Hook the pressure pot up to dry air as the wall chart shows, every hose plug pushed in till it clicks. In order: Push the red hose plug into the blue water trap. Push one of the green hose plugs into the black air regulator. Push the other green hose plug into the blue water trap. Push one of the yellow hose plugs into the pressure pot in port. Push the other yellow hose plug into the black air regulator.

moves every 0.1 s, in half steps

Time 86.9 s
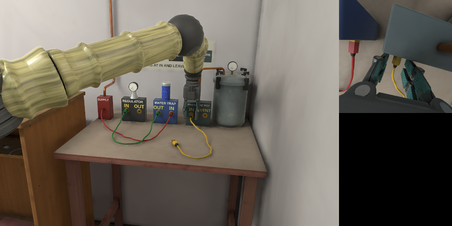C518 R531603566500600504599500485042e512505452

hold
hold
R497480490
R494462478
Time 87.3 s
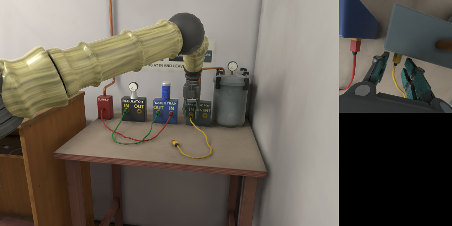C518 R531601565500600504599500485042e513504451

R488448453501494498500
R480450430501486498500e533452425
R473464415500480500500e540462410
R469482404500474500500e541470406
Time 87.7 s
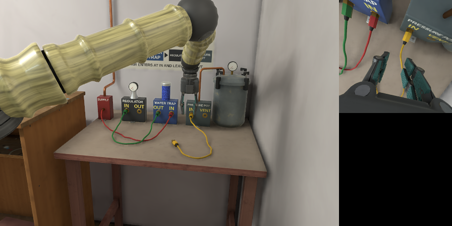C518 R526592549501600505600499497042e519494436

R466494402502468501500
R464498401502466501500
R464500401499468502500e534494408
R466504402499468502500e533504410
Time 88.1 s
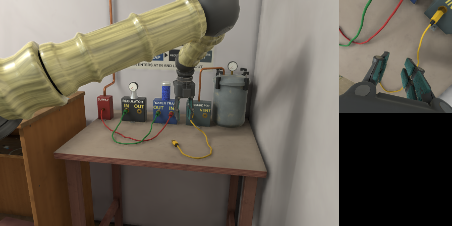C518 R519592527499600507598499521042e528490415

R468516409499472502500e528510416
R469528417499478502500e523516430
R479540442499486502500
R488546469500492500500
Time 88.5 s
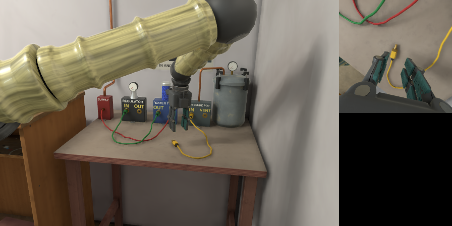C518 R514598512498600507594500535042e533493400

R496540489
R497526498
R497512500
R498506499
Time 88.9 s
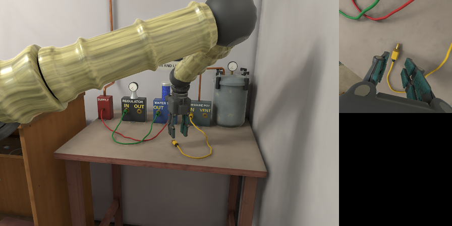C518 R513604511498600507593500536042e533494400

hold
hold
hold
R497518498
R495538496e505518506
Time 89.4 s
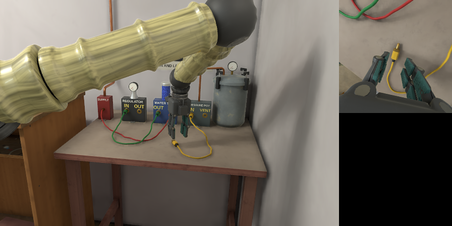C518 R513605511498600507593500536042e533495401

R496548495
R498548496
R497534498
R497518500
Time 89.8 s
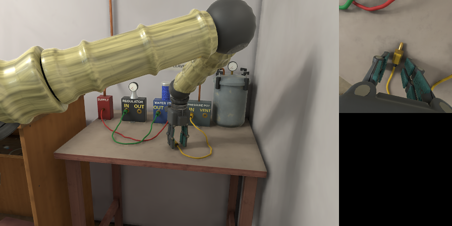C518 R513615510498600507593500536042e534499404

R497508500
hold
hold
R500500500500500500460
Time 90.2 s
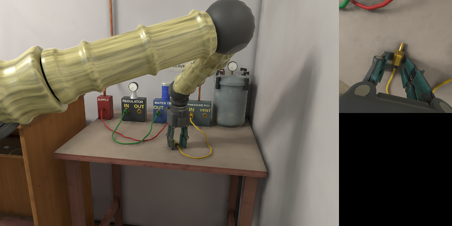C518 R513616510498600507593500536042e534499404

R500500500500500500460
R500500500500500500460
R500500500500500500471
hold
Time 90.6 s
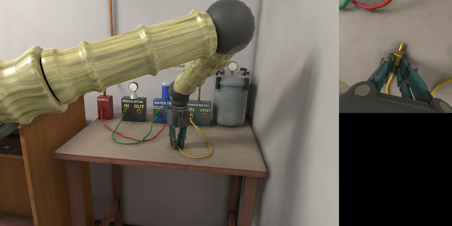C518 R513616510497600507593500536019e534499404

hold
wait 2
R500480500
R498458499e499488484
R493432502500502500500e498480479
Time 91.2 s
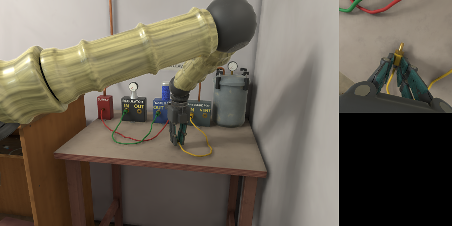C518 R513610510497600507594500535019e534497402

R490416507499506502500e495472484
R478420523498512503500e489468504
R462436537498514503500
R445462554498516503500
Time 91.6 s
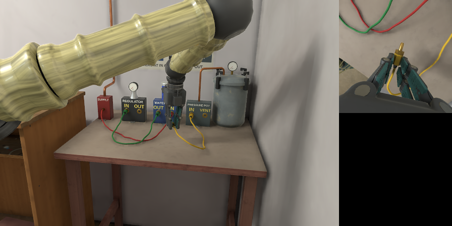C518 R507595516496600506596502527019e531491403

R433478567499520504500e471476573
R427492571501524506500e469486579
R427500571501524506500e466488579
R429500572501524506500e463490580
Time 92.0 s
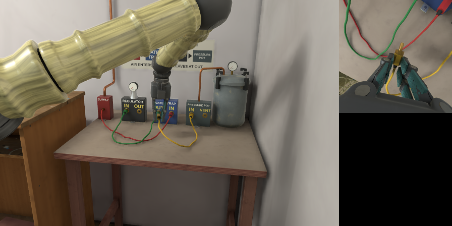C518 R491593532493600506599506509019e524486420

R426500572500524507500e461494578
R426498572501522506500e461496576
R427500571501522506500e458496573
R427502571504520505500e456500572
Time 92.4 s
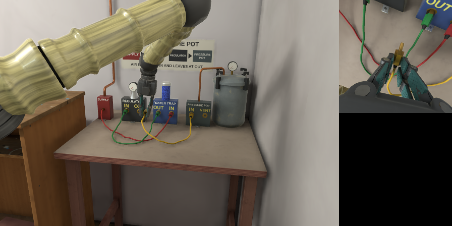C518 R475593548490599507599510492019e514485438

R432510571502516504500e455506571
R443524563500510503500e460516567
R455536554502506501500e467524558
R473542550
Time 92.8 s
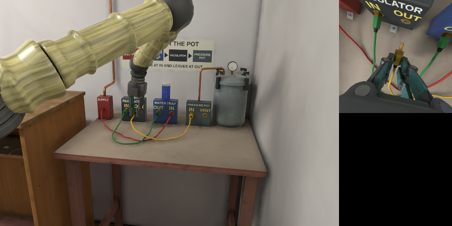C518 R463599561490599508598512485019e505488453

R490538547502502501500
R498522539
R502508527
R504500515
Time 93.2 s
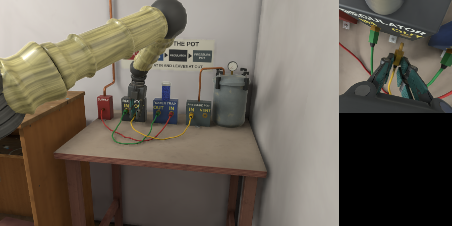C518 R463604569489599509598512484019e501494461

R501500506
R500498503
hold
hold
hold
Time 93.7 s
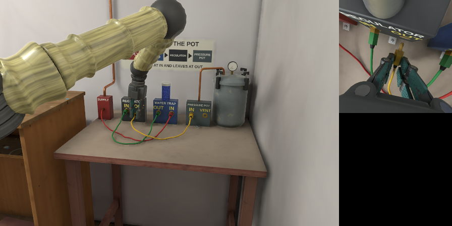C518 R463604570489599509598512484019e500494461

R501498508
R505498516
R505500524
R504498525
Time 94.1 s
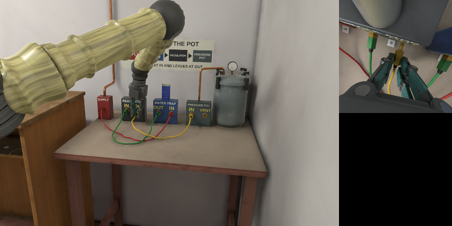C518 R464603573489599509598512484019e499495463

R502498517
hold
hold
hold
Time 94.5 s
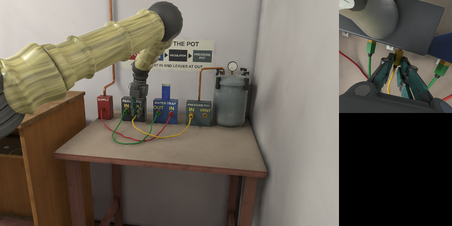C518 R464603575489599509598512485019e498496464

R502498514e500510503
R504498528
R503498530
R504498525
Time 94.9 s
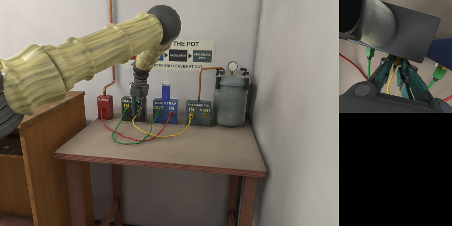C518 R465603577489599507598512485019e497499466

R504498525
hold
R504500525
hold
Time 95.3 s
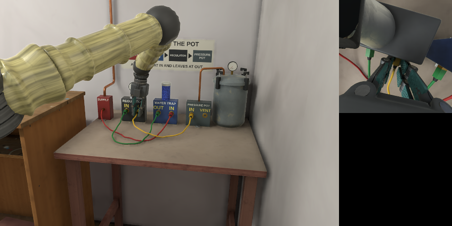C518 R465603577489599506598512485019e496499467

hold
R503498510
R500498497
R498498496
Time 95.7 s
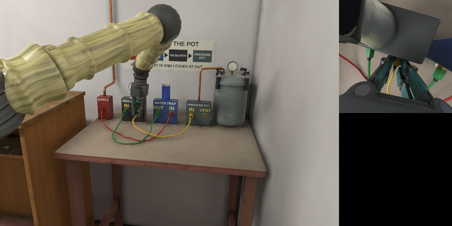C518 R464604577489599508598512484019e497498466

hold
hold
R498496499503500500523
hold
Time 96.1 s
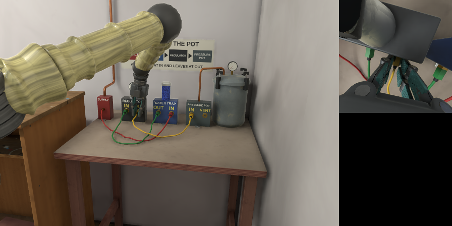C518 R464603577489599509598512484026e497497466

hold
R498500499
hold
hold
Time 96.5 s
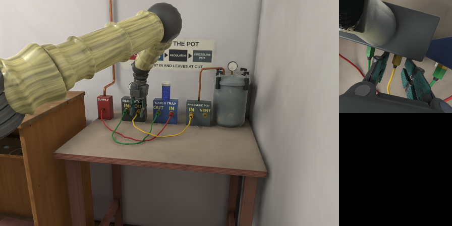C518 R464603577489599509598512484042e497497465

hold
hold
R498484493
R496468485e510482483
R494448471
